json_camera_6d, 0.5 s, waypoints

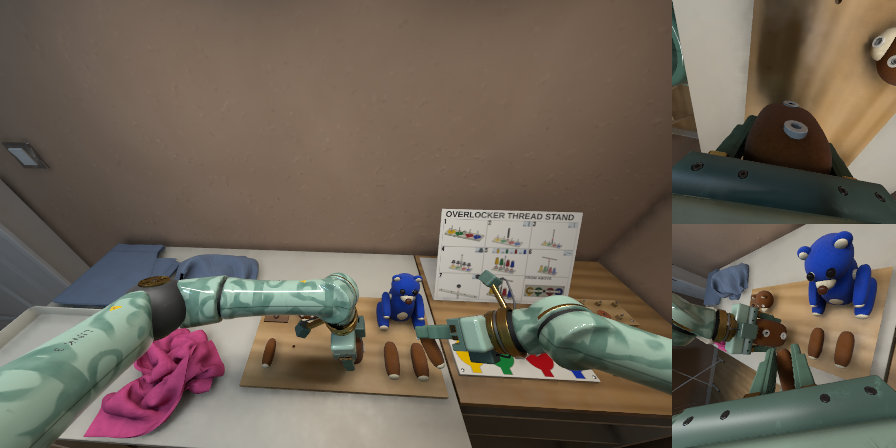R 181 214 447, -63 34 70, 78 19 60, 20. L 33 300 546, 17 78 60, 3 -61 79, 74. Base. Camera 657, 0 -79 -62
{"right": {"position": [0.181, 0.214, 0.447], "rotation": [-0.066, -0.922, 0.382, 0.776, 0.194, 0.601], "gripper": 0.020}, "left": {"position": [0.033, 0.300, 0.546], "rotation": [-0.986, 0.112, 0.127, 0.033, -0.612, 0.790], "gripper": 0.074}, "base": [0.000, 0.000, 0.000]}

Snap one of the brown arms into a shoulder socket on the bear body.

{"right": {"position": [0.178, 0.213, 0.447], "rotation": [-0.062, -0.925, 0.374, 0.772, 0.193, 0.605], "gripper": 0.000}, "left": {"position": [0.039, 0.278, 0.529], "rotation": [-0.849, 0.397, 0.347, 0.037, -0.613, 0.790], "gripper": 0.065}, "base": [0.000, 0.000, 0.000]}
